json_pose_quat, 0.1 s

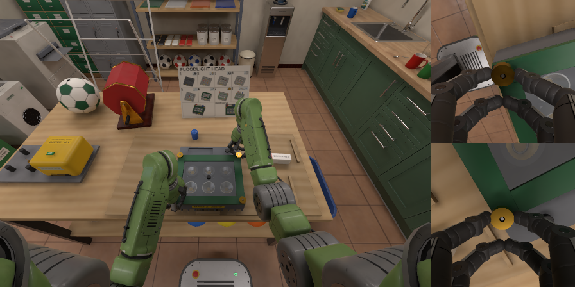R 579 -111 123, 0 0 -100, 43 90 0, 22, tips 19 -19 147, 18 18 146, -18 7 142, -18 -5 142. L 350 148 123, 0 -1 -100, 95 -32 0, 22, tips 18 18 146, 18 -20 147, -18 -7 142, -18 6 142. Base. Head 0 52. Camera 108 1 780, 62 0 -78, 0 -100 0
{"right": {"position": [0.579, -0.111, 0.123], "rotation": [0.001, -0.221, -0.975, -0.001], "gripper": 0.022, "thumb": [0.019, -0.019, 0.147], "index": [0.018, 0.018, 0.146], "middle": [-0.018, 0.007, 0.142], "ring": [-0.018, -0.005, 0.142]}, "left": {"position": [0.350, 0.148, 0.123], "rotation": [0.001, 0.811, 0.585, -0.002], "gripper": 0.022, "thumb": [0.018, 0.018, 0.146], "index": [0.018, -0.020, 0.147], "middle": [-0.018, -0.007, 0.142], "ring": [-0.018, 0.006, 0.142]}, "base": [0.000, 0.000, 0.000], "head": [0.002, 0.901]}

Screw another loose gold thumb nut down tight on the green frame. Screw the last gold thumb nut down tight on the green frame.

{"right": {"position": [0.573, -0.119, 0.122], "rotation": [0.001, -0.474, -0.881, -0.001], "gripper": 0.007, "thumb": [0.019, -0.006, 0.141], "index": [0.018, -0.001, 0.139], "middle": [-0.018, 0.003, 0.140], "ring": [-0.018, -0.001, 0.140]}, "left": {"position": [0.342, 0.153, 0.123], "rotation": [0.001, 0.938, 0.347, -0.003], "gripper": 0.007, "thumb": [0.018, 0.006, 0.142], "index": [0.018, -0.001, 0.140], "middle": [-0.018, -0.003, 0.141], "ring": [-0.018, 0.003, 0.141]}}
